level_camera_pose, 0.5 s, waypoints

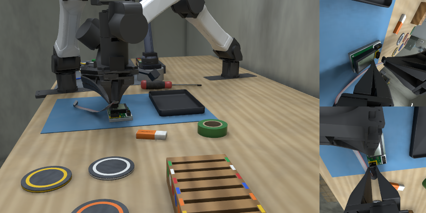R -108 195 707, -3 100 3, 97 2 22, 16. L -112 218 743, -9 64 -76, 5 -76 -65, 0. Camera 248, 0 29 96, 100 2 0
R473549427497600503597502522016 L472555436491564424505424435000

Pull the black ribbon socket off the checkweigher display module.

R472544429490599503597509522011
